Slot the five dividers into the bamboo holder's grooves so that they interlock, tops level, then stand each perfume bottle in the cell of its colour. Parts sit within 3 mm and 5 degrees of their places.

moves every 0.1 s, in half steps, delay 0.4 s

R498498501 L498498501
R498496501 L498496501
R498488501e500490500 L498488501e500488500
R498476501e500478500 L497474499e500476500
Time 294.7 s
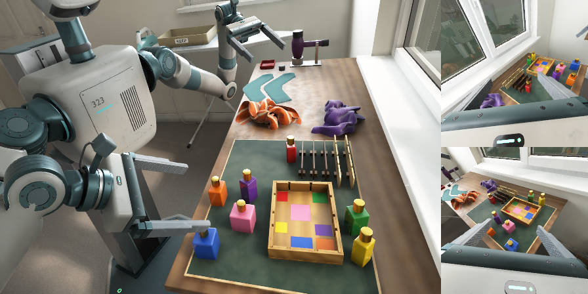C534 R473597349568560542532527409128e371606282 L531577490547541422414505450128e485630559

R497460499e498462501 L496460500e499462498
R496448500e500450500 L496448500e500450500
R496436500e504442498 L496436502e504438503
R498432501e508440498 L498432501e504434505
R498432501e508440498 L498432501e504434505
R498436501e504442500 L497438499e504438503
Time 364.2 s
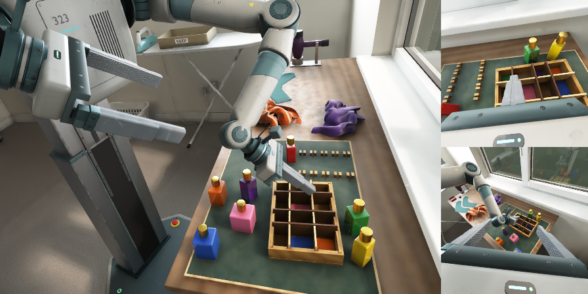C534 R473547349567560543532528410128e370556282 L542643387569570485478500402000e534545453

L569442427497550499500e520462555
L567448428497550499500e516476552
L562460439497542499500e512496548
L549476450497534499500e507510537
L530494470499524498500e502522523
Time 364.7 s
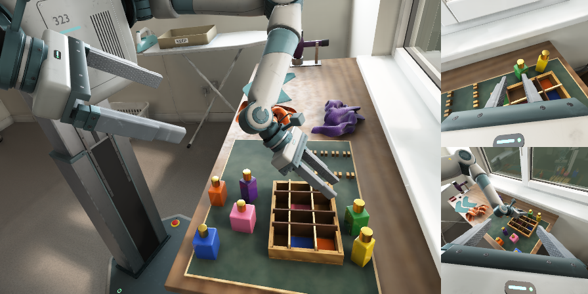C534 R473547349568560543532528409128e370556282 L553632376563570467454500411042e538532457

L515506486e499522507
L505510496
hold
hold
hold
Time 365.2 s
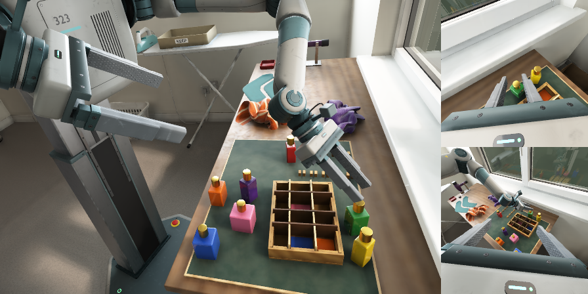C534 R473547349567560543532528409128e370555282 L564627365553569452433500426042e540530466

hold
L499516503
L498534501
L498548501498500501500
L500548500e491538486
L499536503e494524492
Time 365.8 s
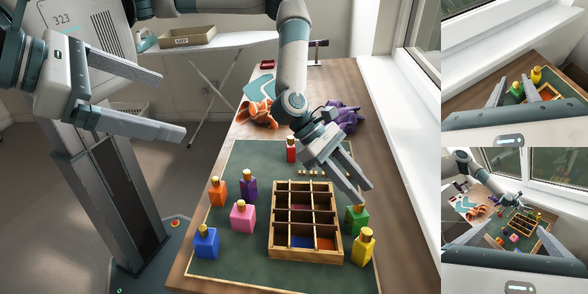C534 R473547349567560543532528409128e370555282 L565628364553569451432500427042e540532467

Le496514491
hold
L499500503500500500460
L499498503500500500460
L499498503500500500469
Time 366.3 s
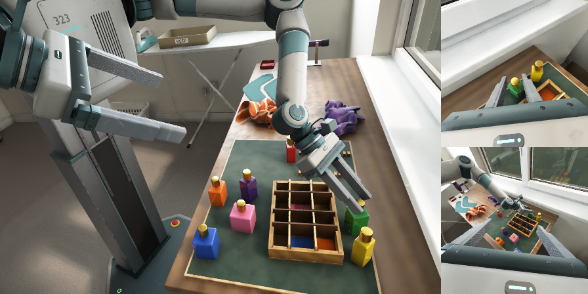C534 R473547349567560542532528409128e370556282 L565636364553569450432500427042e539538465

hold
L500494504
L500476504
L499450507
L492420515500504500500
L483398530500508500500e517446558
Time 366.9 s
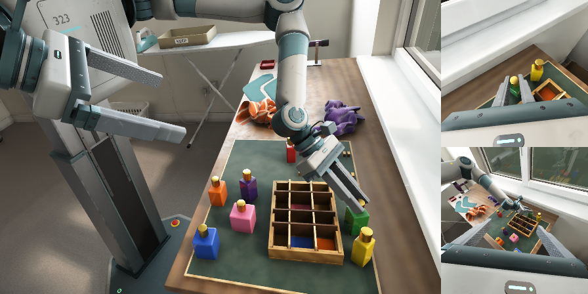C534 R473547349567560543532528409128e370555282 L564637364553569450432500427023e538539465

L474396552500514500500e518440584
L466404572500518500500e515454610
L459428591500524500500e509474633
L451452601500526500500e500504651
L452484603498528501500e489528647
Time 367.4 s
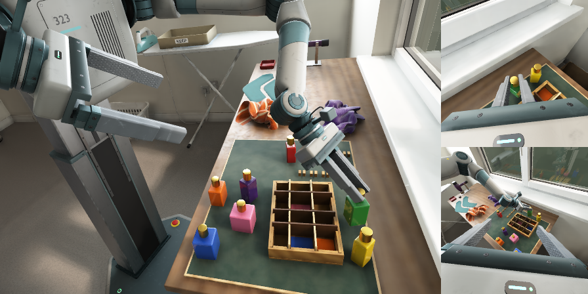C534 R473547349567560543532528410128e370555282 L564627366552569450431500428023e540532470

L453514596498526501500e480550634
L466536572500520500500e477564600
L477544544e479566563
L488540521
L495530509
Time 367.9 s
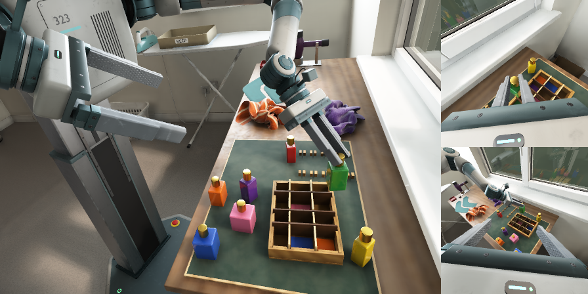C534 R473547349567560543532528410128e370556282 L555613383544569443420500439023e541528496

L497516504
hold
hold
hold
L498502501
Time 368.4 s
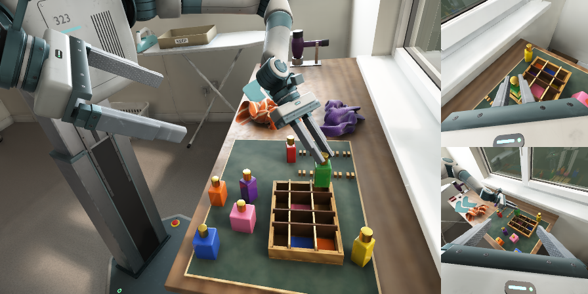C534 R473547349567560542532528409128e370556282 L551621392538569439415500447023e538539510

L500510500499500498500
L498530501e493534499
L498548501e481568507
L498558501e471590514
L499558503e466596517
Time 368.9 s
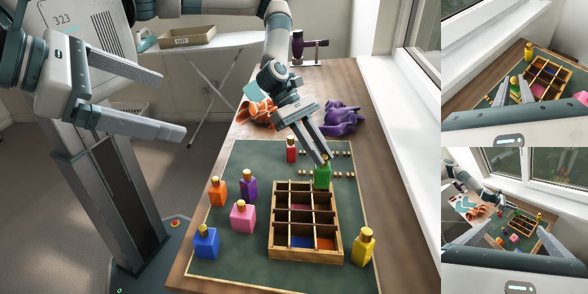C534 R473547349567560542532527409128e370556282 L551622392538569439415500447023e537540510

L500544504e469578515
L497530504e477554513
L499514503e487530506
Le494514501
L498500501
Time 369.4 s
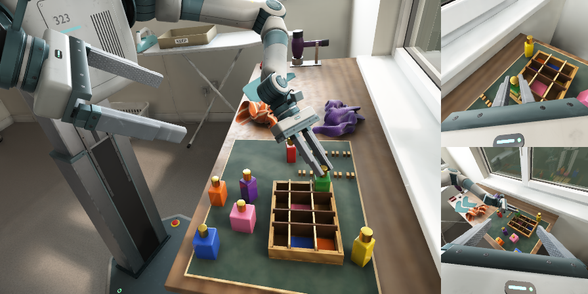C534 R473547349567560542532528409128e370555282 L551632392539569439415500447023e534552511

hold
hold
L498500501500500500519
hold
hold
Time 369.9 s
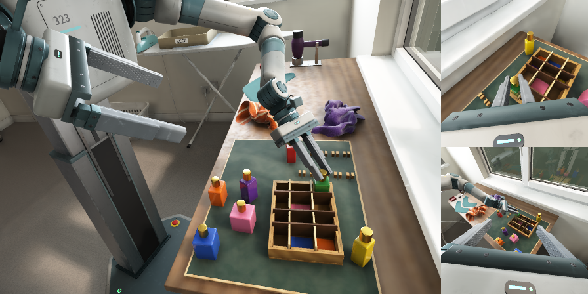C534 R473547349567560542532527409128e370556282 L551635392539569439416500447023e531559513

hold
L499494503
L498474501
L498450505
L494420520501500502500
L490402543e510434544
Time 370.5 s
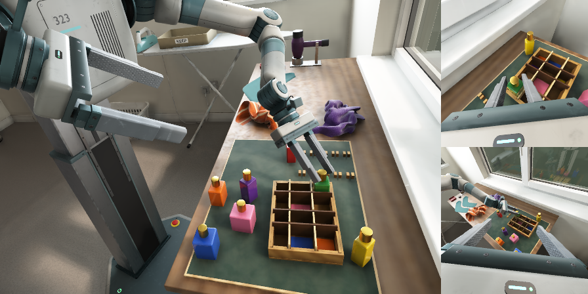C534 R473547349567560543532528409128e370556282 L551635392539569439416500447042e531559513

L483406575504500503500e503424570
L478424602504500503500
L473452624506500504500
L472476636506500504500
L469498639507502505500
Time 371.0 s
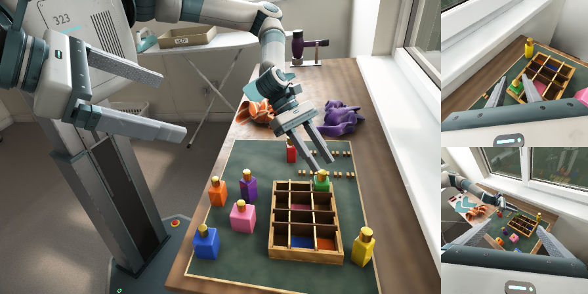C534 R473547349567560543532528410128e370556282 L550625394539569439416500446042e532553517

L471516638507500505500e442462615
L472534631e440468602
L473548619504500505500
L479556595
L483556566504500503500
